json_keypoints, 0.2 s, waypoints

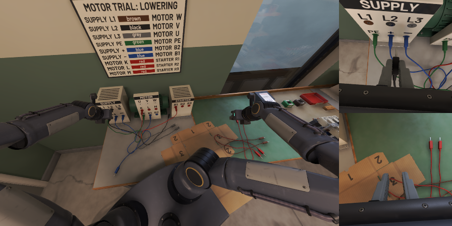R 168 -564 216, 39 -26 -88, -56 -83 0, 24. L 567 60 201, 43 -20 -88, -43 -90 0, 11. Base. Head -31 52. Camera 35 -41 749, 53 -32 -78, -52 -85 0
{"right": {"points": [121.5, -532.6, 321.7, 180.1, -545.7, 215.5, 155.4, -582.4, 215.6]}, "left": {"points": [515.6, 84.1, 307.2, 559.9, 45.8, 201.3, 573.4, 74.0, 201.3]}, "base": [0.0, 0.0, 0.000], "head": [-0.550, 0.899]}

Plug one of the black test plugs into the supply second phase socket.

{"right": {"points": [121.7, -532.7, 321.7, 180.3, -545.8, 215.4, 155.6, -582.5, 215.5]}, "left": {"points": [546.6, 84.3, 286.5, 594.0, 52.3, 180.6, 602.3, 70.8, 180.6]}}
